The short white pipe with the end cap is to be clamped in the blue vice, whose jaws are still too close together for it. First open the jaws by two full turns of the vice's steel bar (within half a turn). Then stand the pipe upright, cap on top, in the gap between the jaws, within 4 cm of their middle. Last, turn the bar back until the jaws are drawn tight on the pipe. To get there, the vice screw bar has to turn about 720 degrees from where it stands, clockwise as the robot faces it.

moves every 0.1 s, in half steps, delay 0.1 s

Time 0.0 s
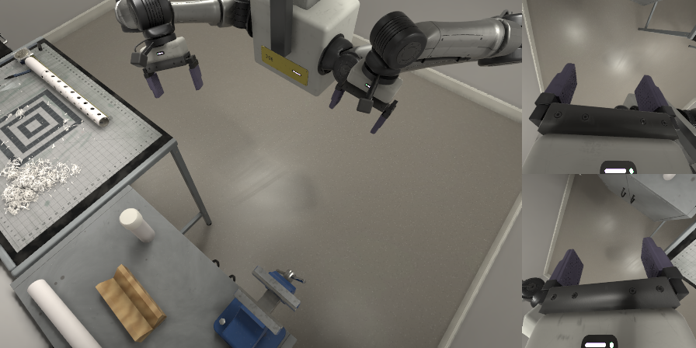C559 R444642393518588456402519498094e401642474 L545640367477597490421487560094e628620400

hold
R495506497498502500500
R490518492497502503500
R482532484495504503500
R474544480491508504500
R465560474487510507500
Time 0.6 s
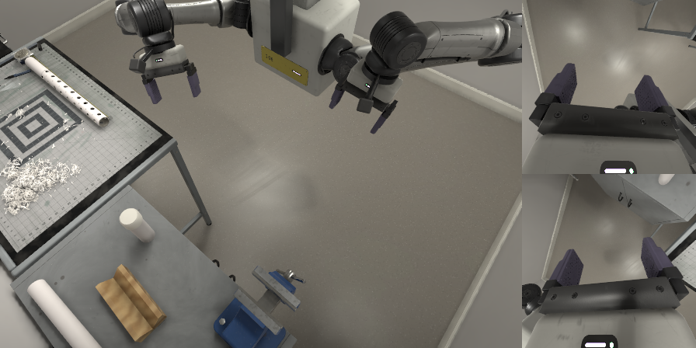C559 R441647390515587453401517500094e400645475 L545640367477597490421487560094e628620400

R458572471486512510500
R453580468484512510500
R451578469482512509500
R451580469482514509500
R452580471484514510500
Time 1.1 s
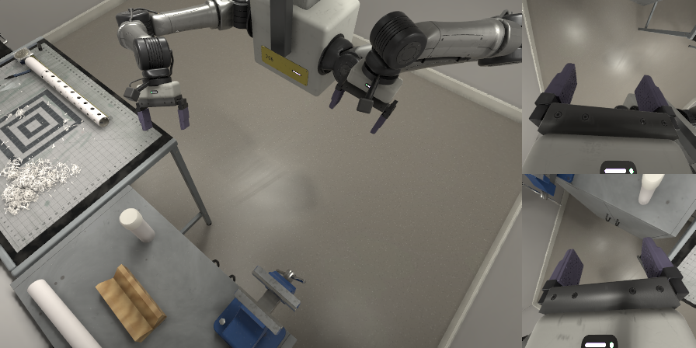C559 R429667382502580439401510509094e395657478 L545640367477597490421487560094e628620400

R453580468483512508500
R453578468482512509500
R451578469482514509500
R453578466482512509500
R454576462482512509500
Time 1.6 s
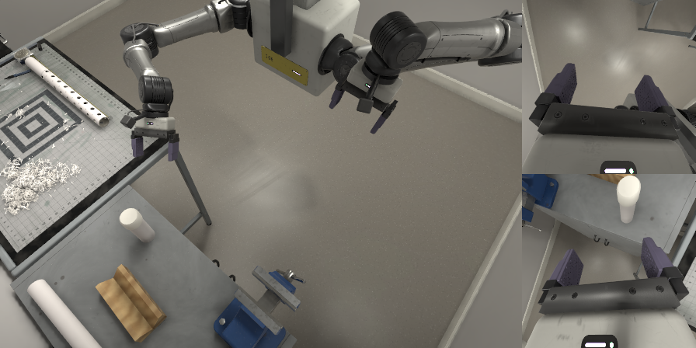C559 R416688373488568428402504520094e392671481 L545640368477597490421487560094e628620400

R455574460482512509500
R459568459483512508500e511548487
R463560460485510508500e514540482
R470548462487508507500e516534480
R477538465489508505500
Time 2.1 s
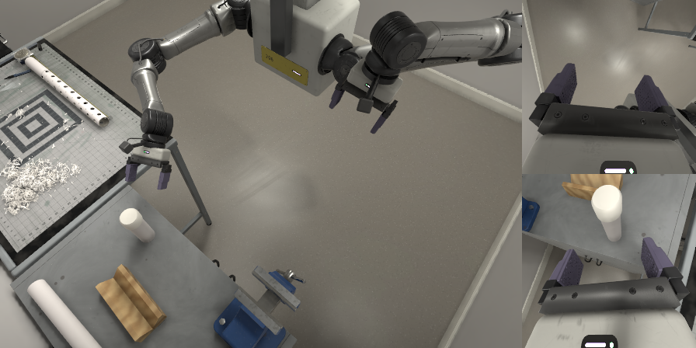C559 R405706362476556421404501529094e394685478 L545640367477597490421487560094e628620400

R485526471493506504500
R490518476
R492508485
hold
R500500500
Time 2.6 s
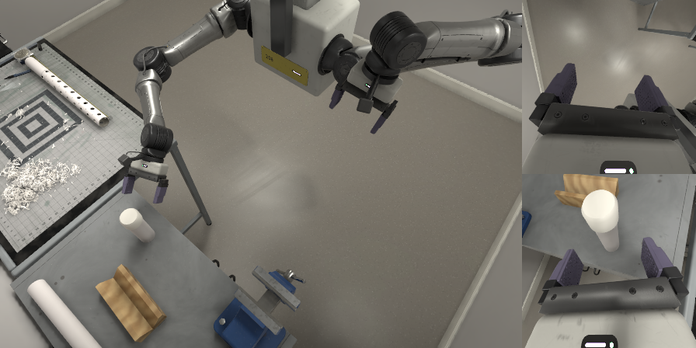C559 R402712356472552419405500532094e398690474 L545640367477597490421487560094e628620400

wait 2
R499504494
R496512483500500500496
R492522469
R492528459500500500488
R490532453
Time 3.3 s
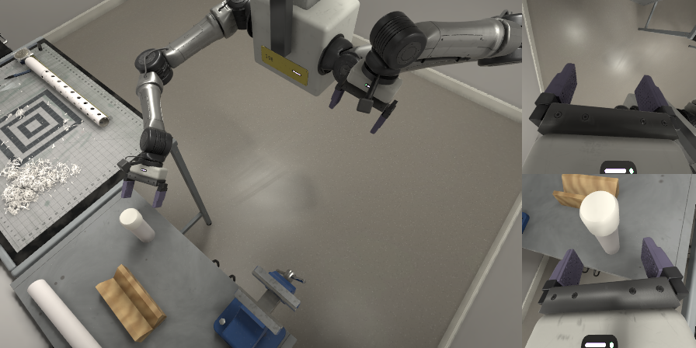C559 R401714354472552419405500532094e400691471 L545640368477597490421487560094e628621400

R490532451500500500483
R489528455
R488524462498500500482
R491520471
R493514481
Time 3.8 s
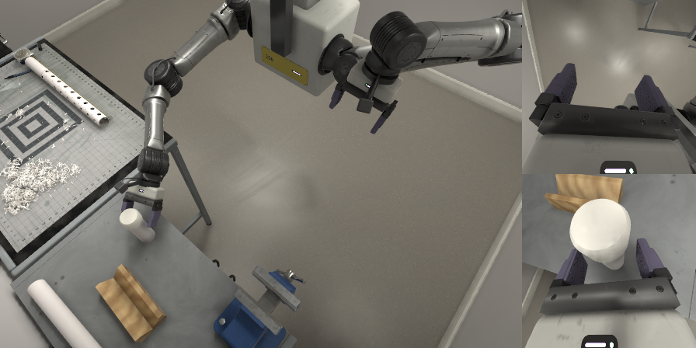C559 R399722341472552419405500532079e409693460 L545640367477597490421487560094e628620400

R495506489
R497502495
hold
R500500500500500500460
R500500500500500500460
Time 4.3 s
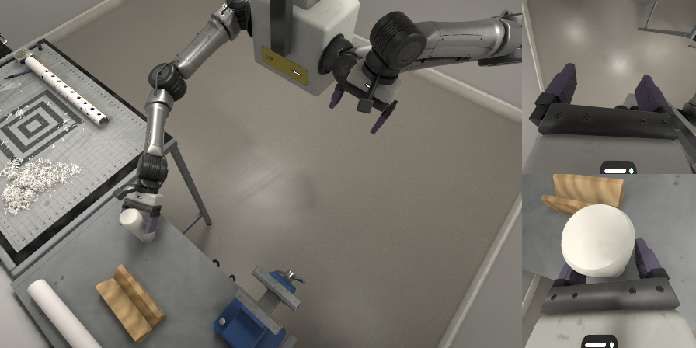C559 R397725337472551419405500532074e412694456 L545640367477597490421487560094e628620400

R500500500500500500460
R500500500500500500460
R502500500500500500460
R500500500500500500460
R500500500500500500460
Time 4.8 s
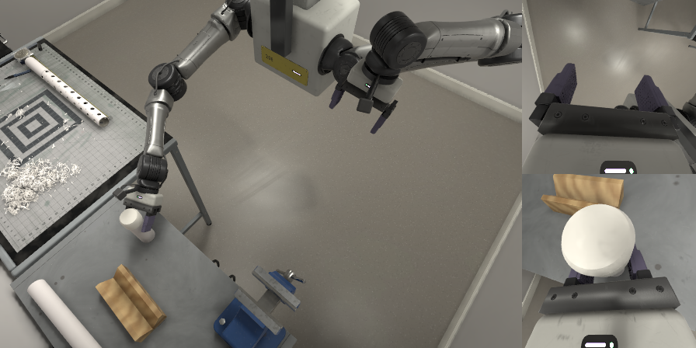C559 R397725337472551419405500532048e412694456 L545640367477597490421487560094e628621400

R500500500500500500490
R500500500500500500490
R500500500500500500490
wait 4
R500488500
R500474500 L500500500500500500484
R500456500
R498442500e488464501 L500500500500500500469
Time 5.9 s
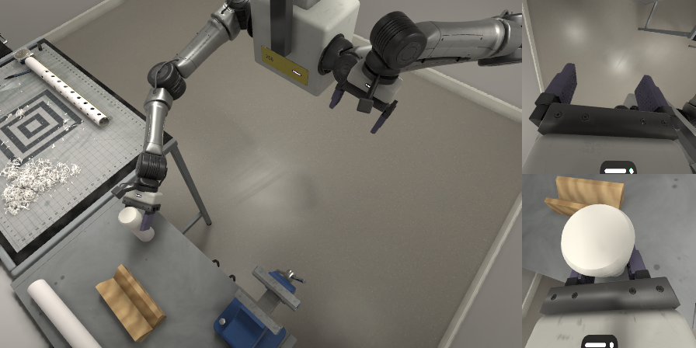C559 R397721338472551419405500532048e412693457 L545640368477597490421487560094e628621400

R500428500e488456501
R498418499e491454498 L500500500500500500460
R498414499e493450498 L500500500500500500460
R498412500e494452501 L500500500500500500460
R498420500 L500500498500500500460
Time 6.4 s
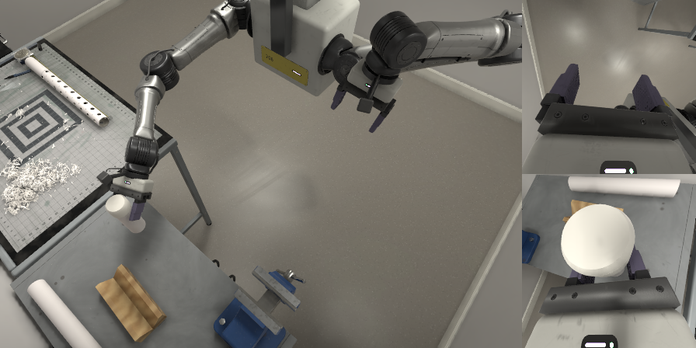C559 R397703337472551419405500532048e409681457 L545640368477597490421487560086e628621400

R498432500 L500500498500500500460
R498444500 L500500500500500500460
R496456501 L500500500500500500460
R496478501 L500500500500500500460
R494498501 L500500500500500500460
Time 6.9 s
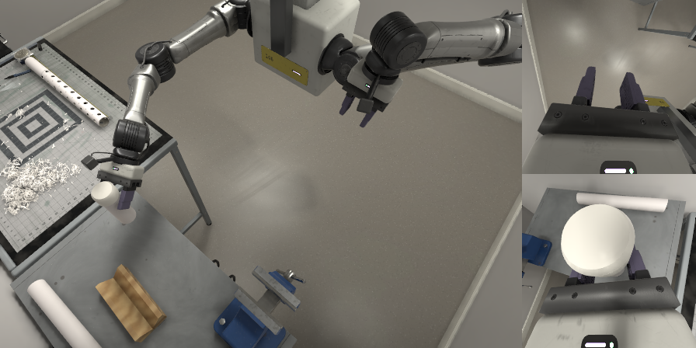C559 R396685338472551419405500532048e409672456 L545640367477597490421487560037e628620400

hold
hold
hold
hold
B500501501
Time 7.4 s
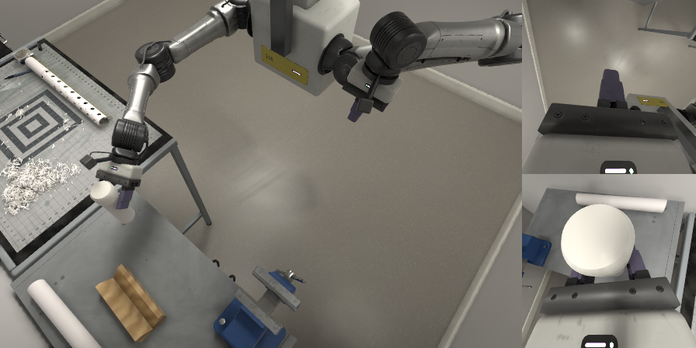C559 R396686338472551419405500532048e409672457 L545640367477597490421487560000e628620400

B500507510
B500519526
B500531544
B501541557
B503545563
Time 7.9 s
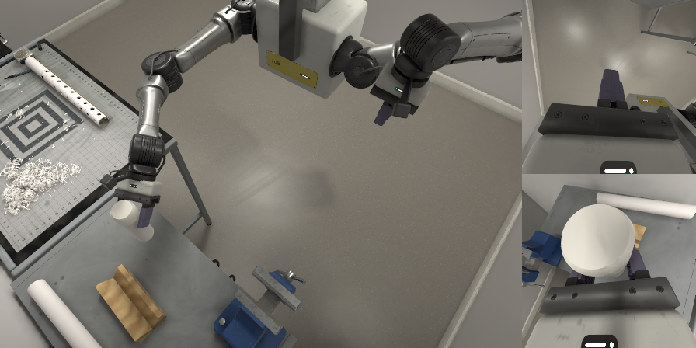C559 R417686320480551417403500523048e417672444 L564640364478597488416487552000e640620403

B504544561
B505538553
B506528540
B504515522
hold
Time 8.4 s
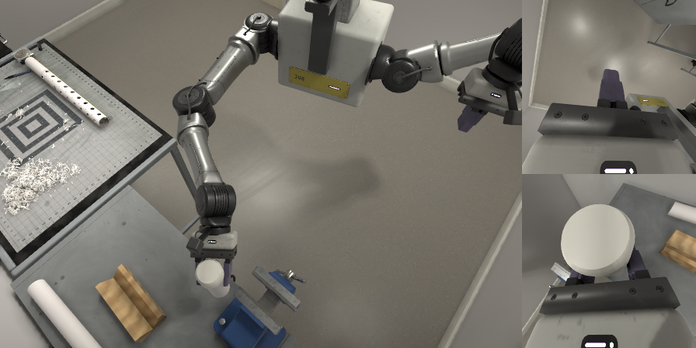C559 R467686287496551414400500504048e445672407 L602640358481597484407487535000e671621413

R493502506
hold
hold
hold
hold
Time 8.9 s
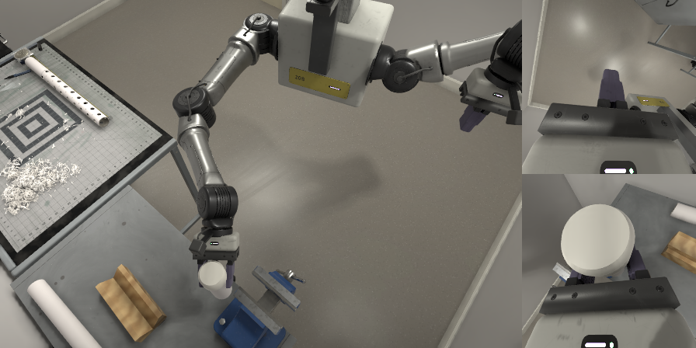C559 R467686288496551414400500504048e446672405 L602640359481597484407487535000e672620414

hold
hold
hold
L500502498500500502500
L498506492500504506500
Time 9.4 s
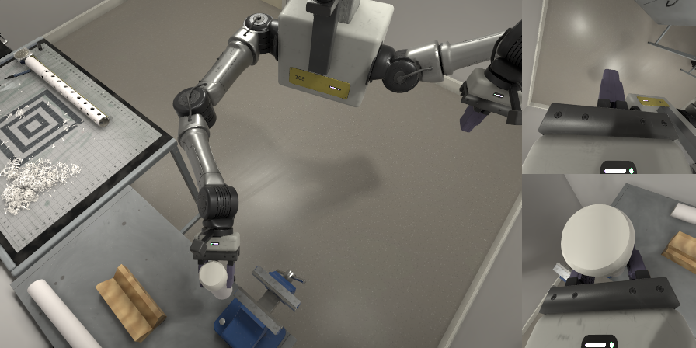C559 R467686288496551414400500504048e446672405 L602640358481597484407487535000e672620414

L497510486499508511500e509516494
L493516479498510517500e511520495
L489522472496512524500e516530490
L487528462493514531500e521542485
L483532457492518535500e522550480
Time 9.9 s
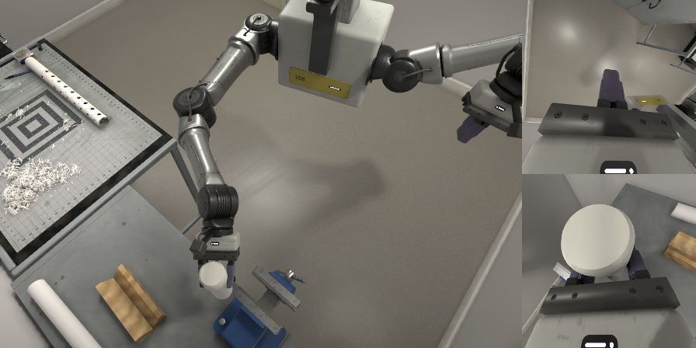C559 R467686288496551414400500504048e446672405 L600644353465592484414474543000e675626411

L480536451489518540500e521560476
L474540447486518543500e520566474
L471542439480516546500e517574467
L465544434477514549500e514580464
L461548433475510547500e509586461
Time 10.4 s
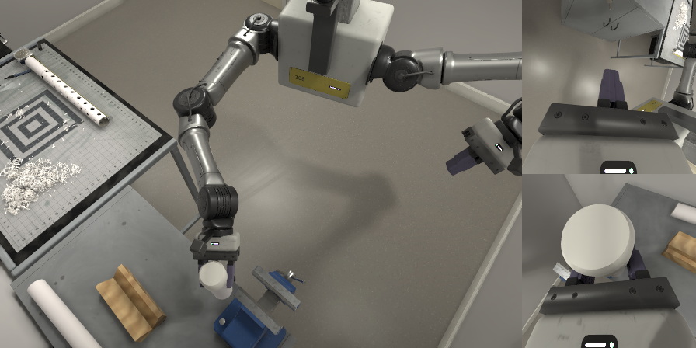C559 R467686288496551414400500504048e446672405 L594655338430569482437452561000e680642405

L456552431473506548500e502588456
L452556430468502547500
L446560431467496543500
L440564434468490539500
L435570438469486534500e471592448
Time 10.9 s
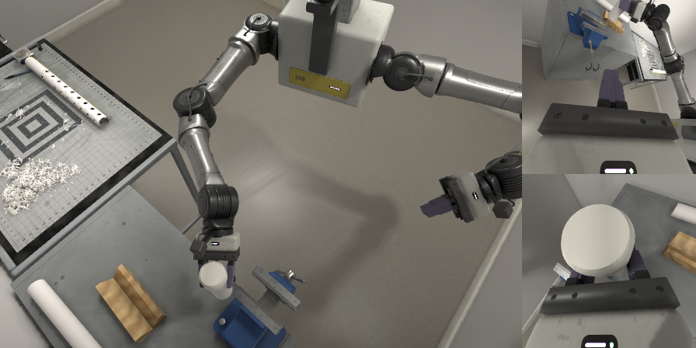C559 R467686288496551414400500504048e446672405 L583668322409532472459449575000e680666393

L428576444470482528500e460588446
L422576453472478521500e454580448
L417582465475474514500e446574447
L416582476475474508500e440570451
L412580487478476501500e437566454
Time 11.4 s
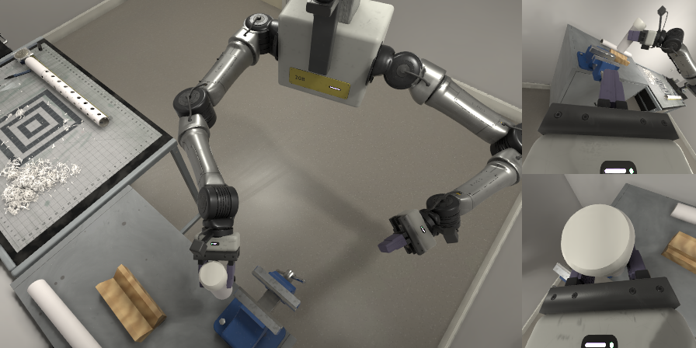C559 R467686288496551414400500504048e446672405 L561690307413498451455462581000e669689379

L415580496482476494500e434558457
L417576506483476490500e434546459
L421570513482478486500e433538461
L427564520484480483500e434534467
L434558525487482483500e437528470
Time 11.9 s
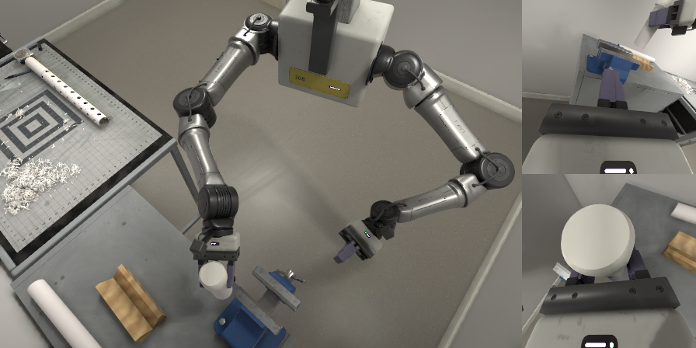C559 R467686288496551414400500504048e446673405 L538711308425494434436480574000e651704367

L443552527489486482500e442522475
L451542527489488482500e450518480
L459534525489490482500e457514484
L466528523492492483500e464510486
L476522518493494489500e473508490
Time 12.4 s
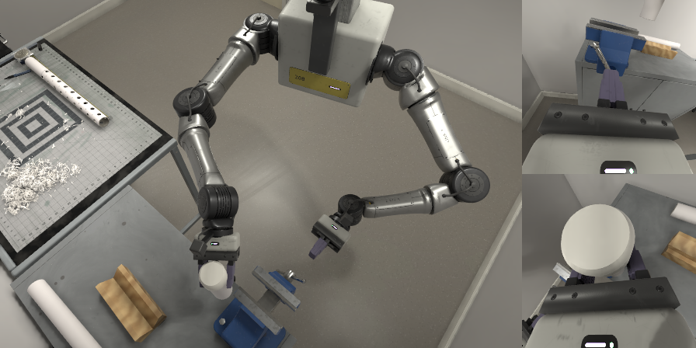C559 R467686288496551414400500504048e446672405 L525722314432498426426497568000e636711360

L483514513496496493500
L491508506497498495500
L497502503
hold
hold
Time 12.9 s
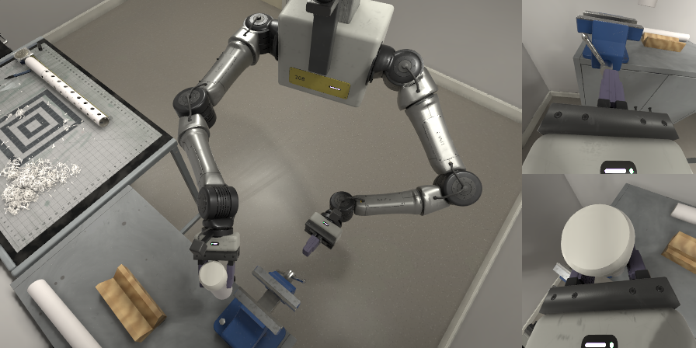C559 R467686288496551414400500504048e446672405 L521726317435500424424505565000e631712359

hold
L492496494502502500500
L483492488
L467486483
L454486482
L444490481
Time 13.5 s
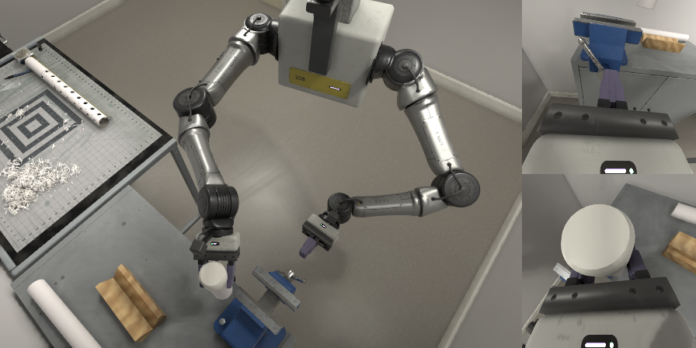C559 R467686288496551414400500504048e446672405 L517724315434501425425505566000e628711357

L438498484
L436510489
L441524494
L456542498
L473556500e467528510
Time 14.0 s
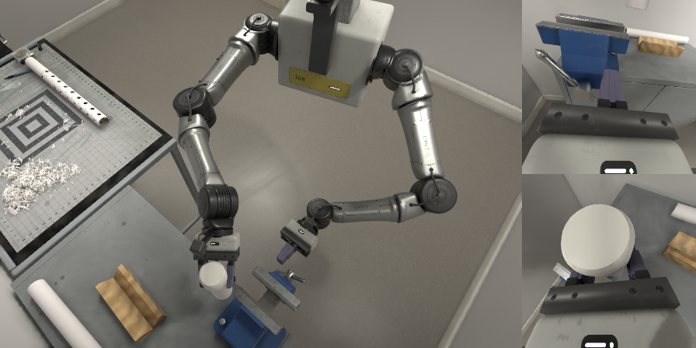C559 R467686288496551414400500504048e446672405 L501725311434501425425505566000e612714354

L493568496e483530515
L510572489e497532519
L526568479e511526518
L539556468e522516513
L555546455502500500500e533506508
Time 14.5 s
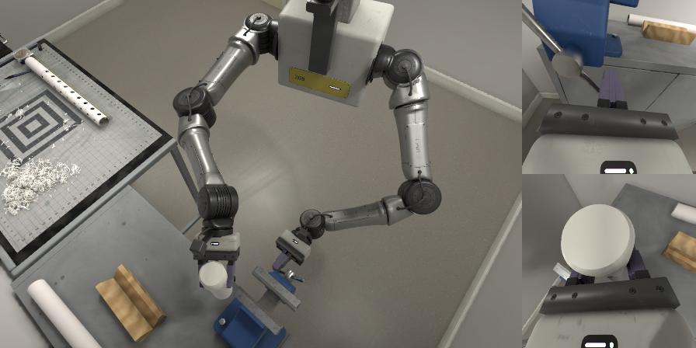C559 R467686288496551414400500504048e446672405 L500741309434500425425505566000e608722358

L562522450
L565496447
L565476445
L561452448
L549432457
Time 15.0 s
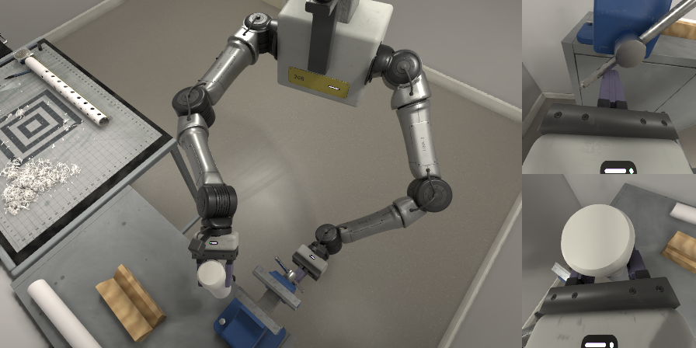C559 R466686288496551414400500504048e446672405 L512745299433500426426504567000e618720359

L527416475
L505412495
L486414510
L471422524
L454444540e475474482
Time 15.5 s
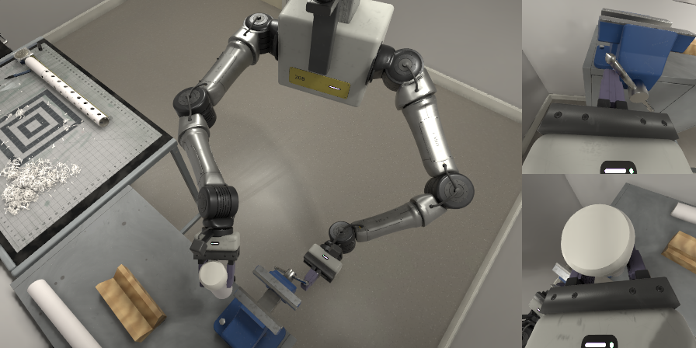C559 R467686288496551414400500504048e446672405 L518729294434502425425505566000e624709355

L441466552
L437490555
L439514554
L437536555
L443556551
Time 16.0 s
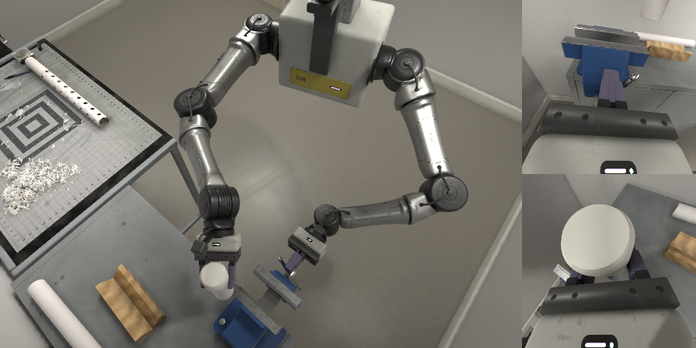C559 R468686287497551414400500504048e446672405 L507722305436501423424505564000e616708352

L464576536
L487582515
L510584498
L525580484e510526516
L544566469
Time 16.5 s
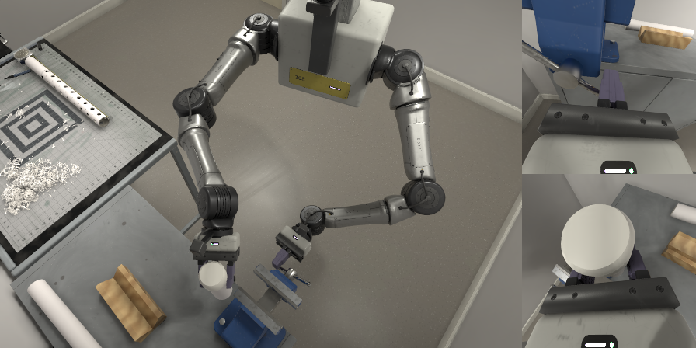C559 R467686287496551414400500504048e446672405 L500738311434499425425505566000e609720357

L557544457
L564520449
L563498447
L565474447
L563454447
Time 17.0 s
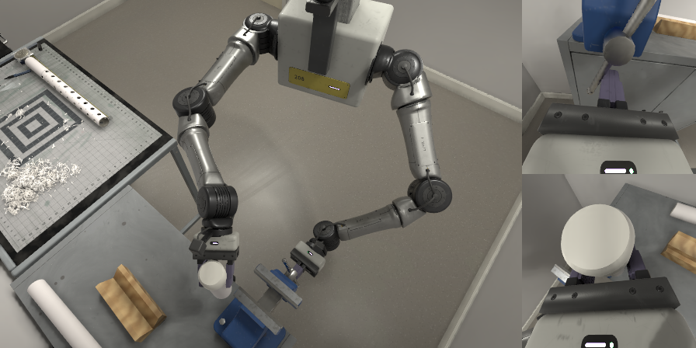C559 R466686288496551414400500504048e446672405 L511746302433500426426504567000e617720358

L549432457
R505498497 L527420475e529448483
R508498498500496500500 L501416498e516448482
R517496496500490500500 L486416512e504456483
R532494494500486500500 L467428525e487468483
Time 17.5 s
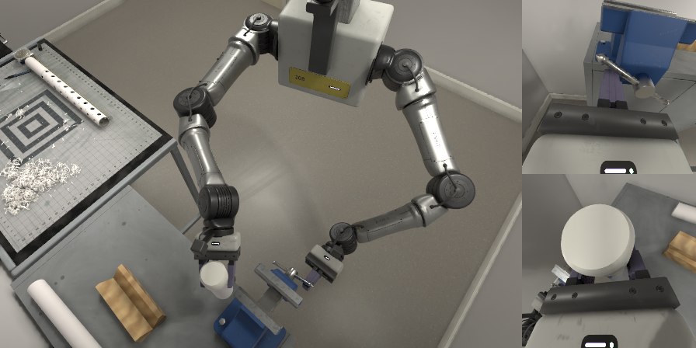C559 R468686288497551414400500503048e446673405 L519731295434501425425505566000e625709355

R540496494500480500500 L452452541
R549496496500474500500 L441474552
R556498494500470500500 L437496555
R564500492500470500500 L439520554
R560504493500470500500 L439540554
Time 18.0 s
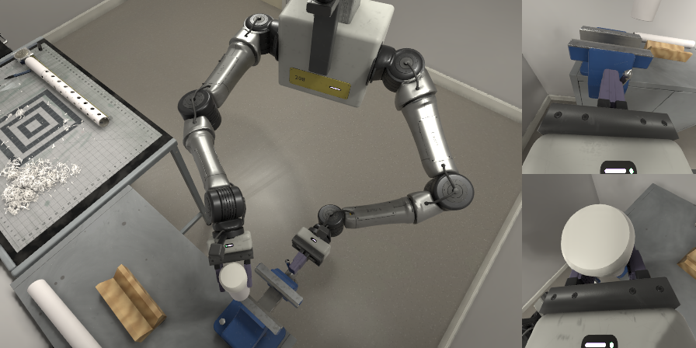C559 R480685286515552416402500482048e450673403 L509720304435501424424505565000e619705351

R551508498500472500500 L446562548
R543512500500476500500 L465578533
R537514499500480500500 L488576517
R529518499500482500500 L500568506e493528514
R515518501500488500500 L506552499
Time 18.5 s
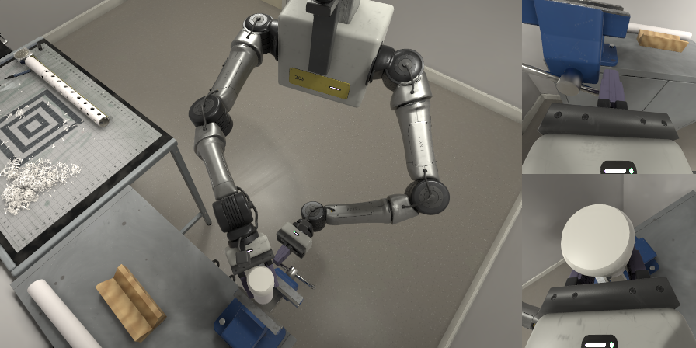C559 R494687285535552422409500459048e458676399 L500734313434500424425505565000e609716354

R508514500500492500500 L509538496
L507520496
hold
hold
hold
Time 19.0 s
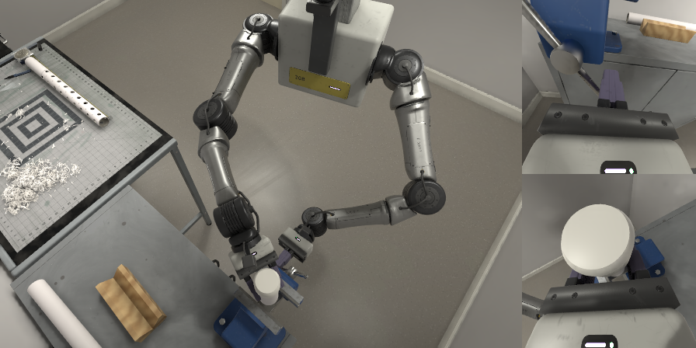C559 R496690285540552424412500453048e460678399 L501742312434500425425504566000e610719356

L502500500
R500502500
R500510500
R500518500
R500530500
R500538500
R500542500
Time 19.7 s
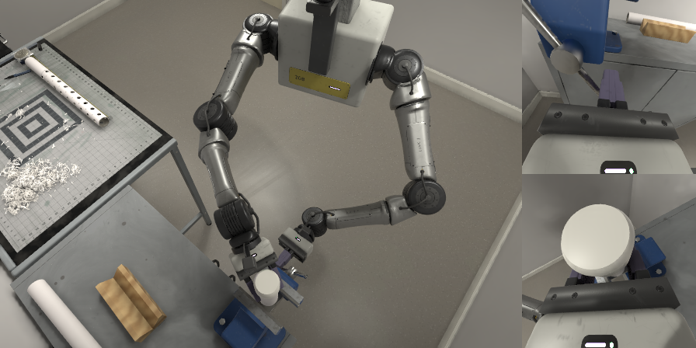C559 R496694285540552424412500453048e460680399 L501742312434500425425504566000e610719356

R500542500
R500538500
R500534500
R500528500
R500522500
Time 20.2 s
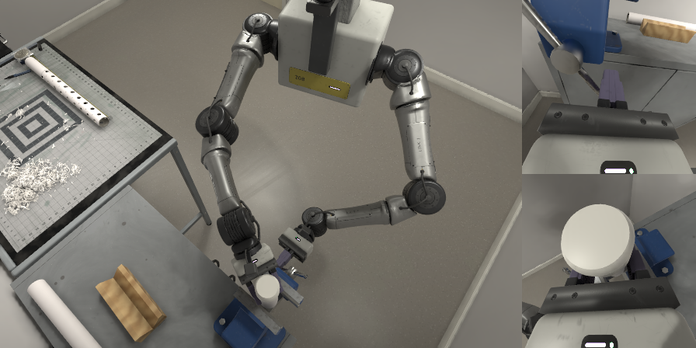C559 R496705285540552424412500453048e460686400 L501742312434500425425504566000e610719356

R500516500
R500512498
hold
R502500500
hold
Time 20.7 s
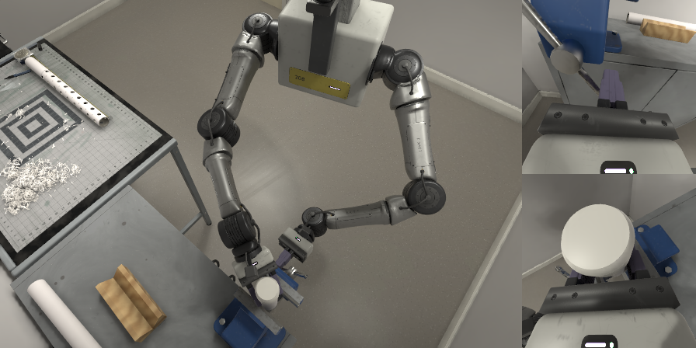C559 R496709285540552424412500453048e461688400 L501742312434500425425504566000e610719356

hold
R500500500500498500528
hold
hold
hold
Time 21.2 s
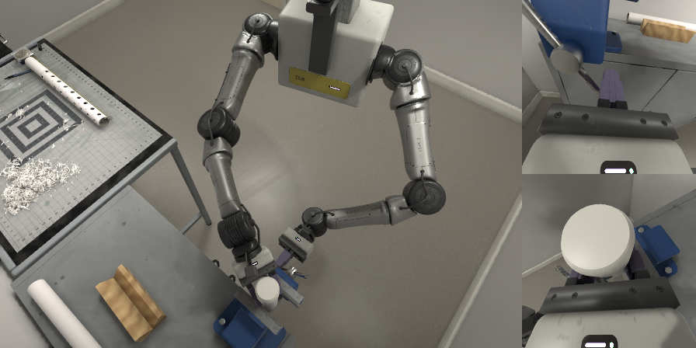C559 R496709285541552425412500453048e461688400 L501742312434500425425504566000e610719356

hold
hold
hold
hold
R500498502500500500503 L500498500
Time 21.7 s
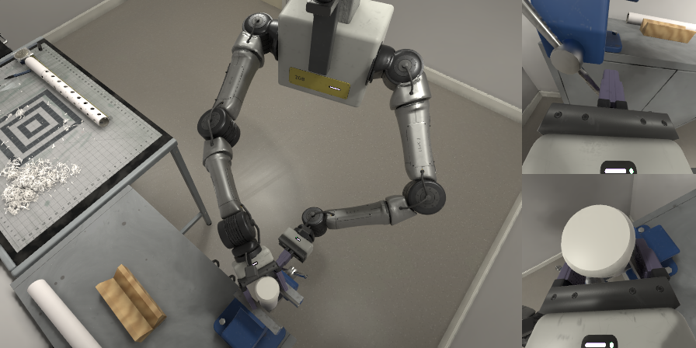C559 R496709285541552425412500453076e461688400 L501742312434500425425504566000e610719356

R495492512 L495484503
R487484522500500500508 L491466506
R480472534 L491446506
R476462543500500500505 L498432500
R475454547 L513426486
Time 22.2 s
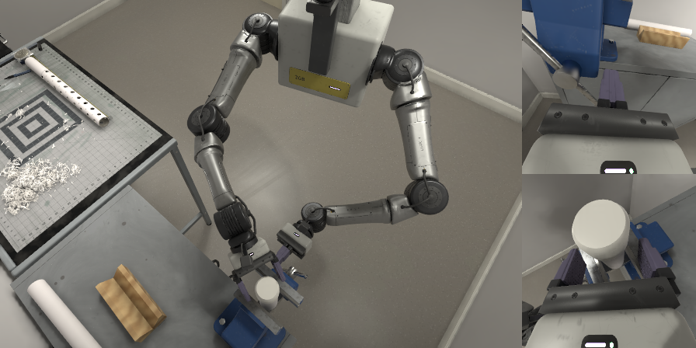C559 R493704291540552424412500453088e453688403 L500733313434500425425504566000e610716355

R478452543500500500504 L528434472
R482456535 L544450460
R486464528 L552468454e544464495
R489474521 L558492451
R493480514 L555512449
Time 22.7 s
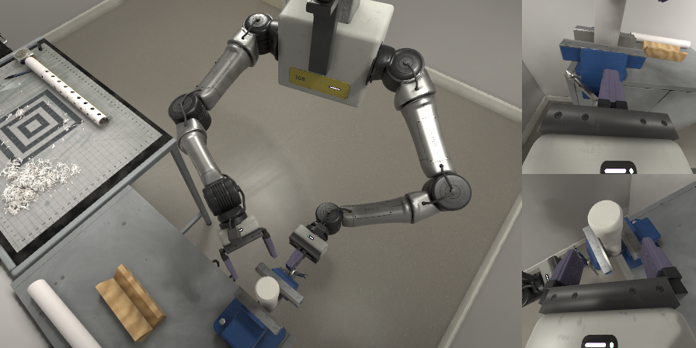C559 R488693300540552424412499453093e439683410 L510720304434500425425504566000e619705352

R498488507 L549536455
R500494500 L552554452
L542568461
L520580483
L495586505
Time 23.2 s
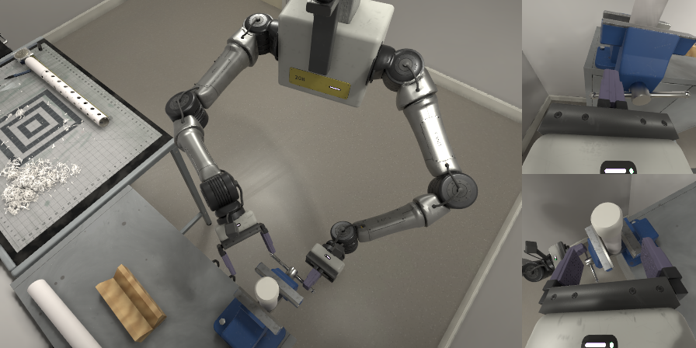C559 R487691301540552424412500453093e437682411 L520731294433500425425504566000e625709355

L479582522
L462566536e461538510
L448548548e456530505
L439524554
L436502557
